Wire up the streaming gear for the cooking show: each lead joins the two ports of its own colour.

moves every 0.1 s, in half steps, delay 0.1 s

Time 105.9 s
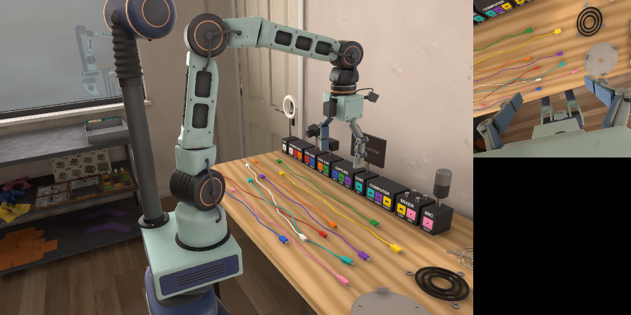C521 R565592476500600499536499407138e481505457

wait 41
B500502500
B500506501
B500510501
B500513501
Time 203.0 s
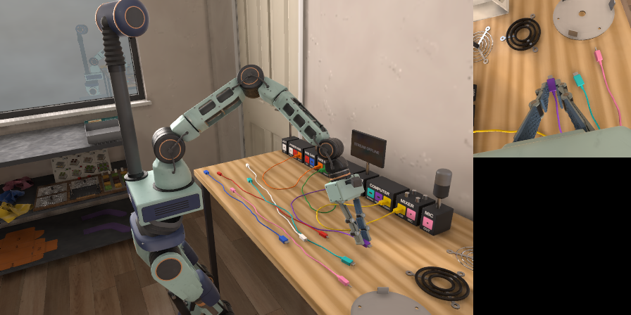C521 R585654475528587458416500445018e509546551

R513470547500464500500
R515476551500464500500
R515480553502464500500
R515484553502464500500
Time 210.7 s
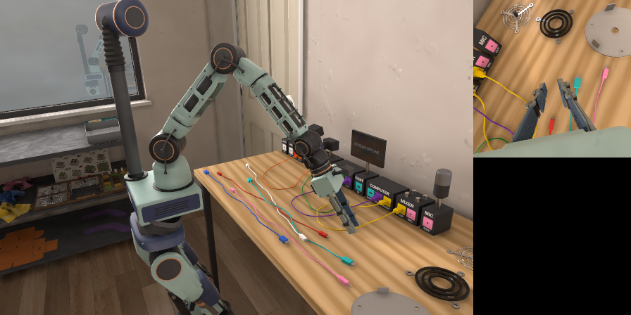C521 R576648476543587475449500414029e492525526

R468534440500528500500
R479532457498518500500
R491524481498508500500
R496512492500504500500
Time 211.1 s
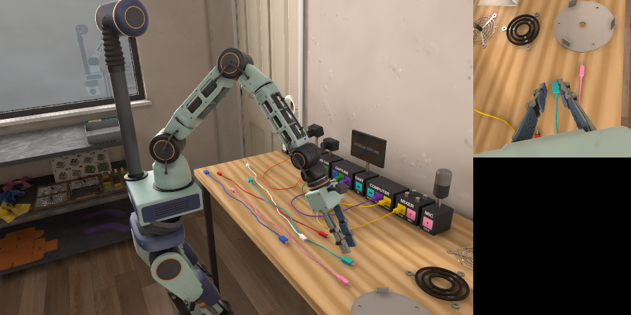C521 R570655463537587466433500426029e497530525

R498504498
hold
hold
hold
R498510506500508502500
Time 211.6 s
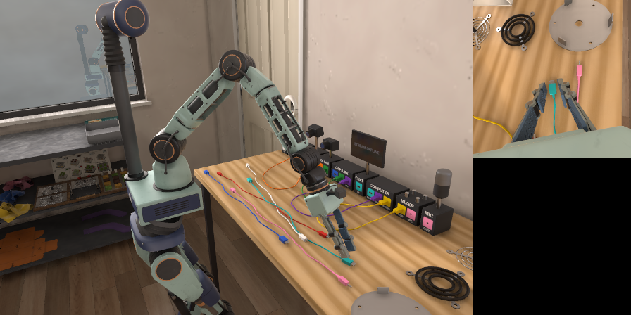C521 R569656462537587466431500427029e498531524

R499518508500516502500
R501528510500518500500
R499534508500516500500
R500528504
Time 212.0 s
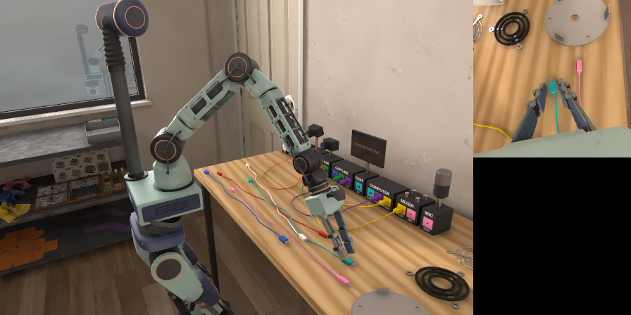C521 R569660464533587463425500434029e503535530

R500518502
R498510500
R498506500500500500490
R500506500500502500490
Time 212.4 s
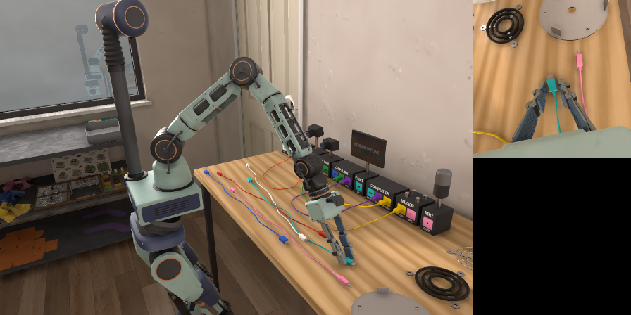C521 R569664464532587461423500437029e505538532

R500506502500500500490
R502504504500498500481
hold
hold
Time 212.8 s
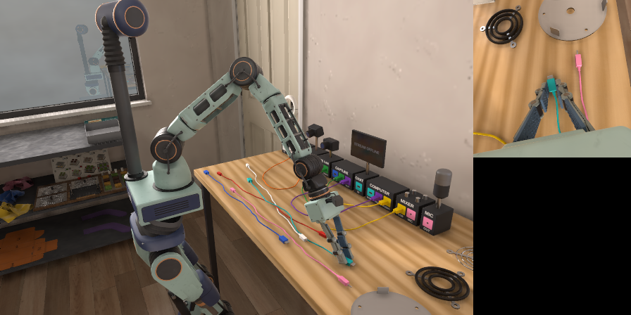C521 R568664464532586460422499437019e505538533

hold
hold
hold
hold
R503492508
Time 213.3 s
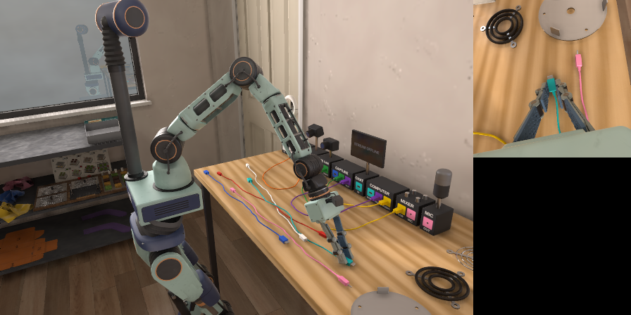C521 R568664464532586461422500437018e505538532

R505478514502494502500
R510456523500484500500
R514446537500476500500e464460506
R520448555500470500500
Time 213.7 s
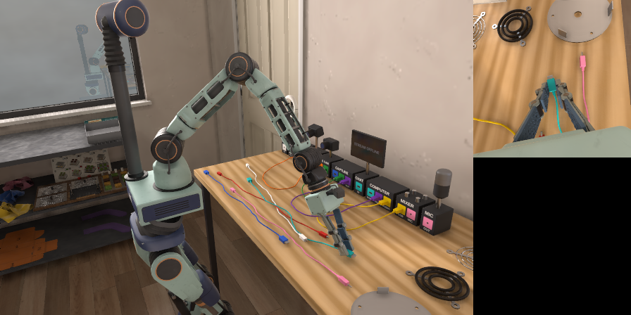C521 R570657468535586464428500431018e502534533

R524456567500466500500
R527464570500466500500
R531472576500464500500
R531478580500464500500
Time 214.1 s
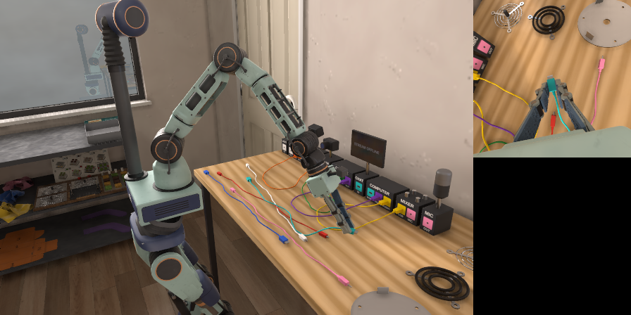C521 R575648483542587473447499415018e494526534

R531484578502464500500
R533486578502464500500
R533490578502464498500
R535494580502464498500
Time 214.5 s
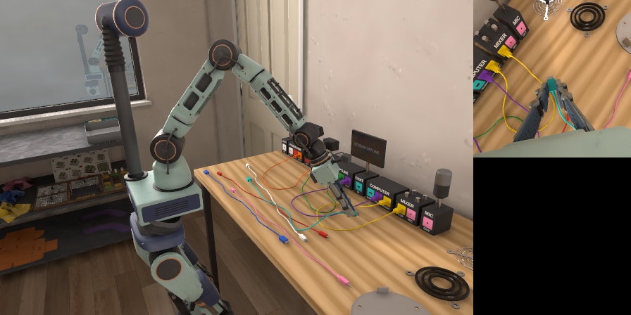C521 R582645500548587486473499404018e490523532

R535498578500464500500
R535502580500464500500
R537506580502464498500
R537510576502464500500
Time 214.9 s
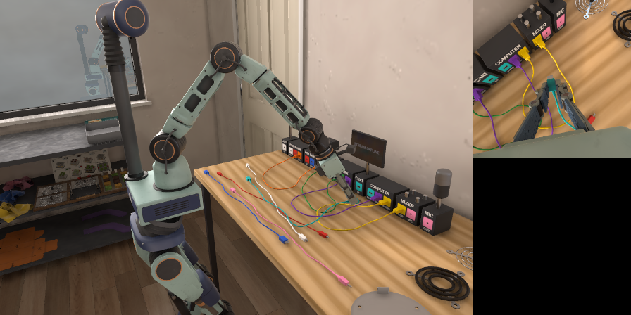C521 R589645518550586499499499400018e491524529

R541512574502464500500
R543518571502464498500
R542524569502466498500
R542528563500470498500
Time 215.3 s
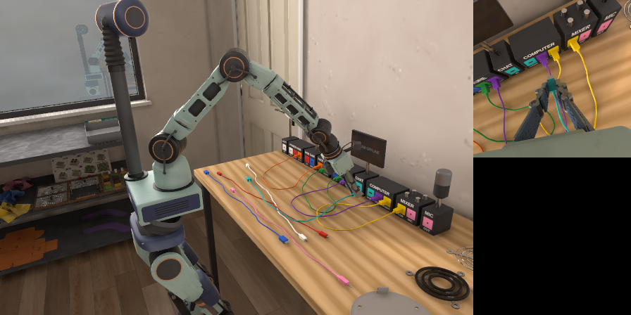C521 R598648534549586514527500404018e496529525

R541532553500478498500
R537532542502486500500
R530528526500494500500
R519520515500498498500
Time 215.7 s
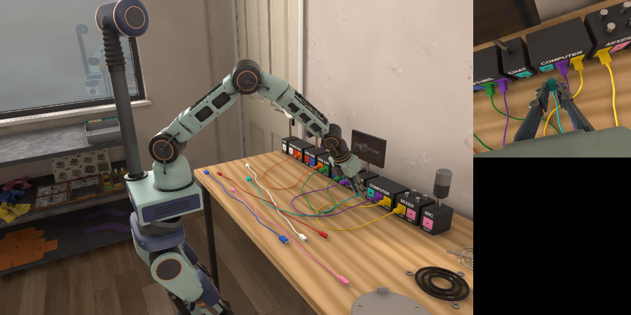C521 R607655545546586521541500409018e505539524

R511512509
R504504502
hold
hold
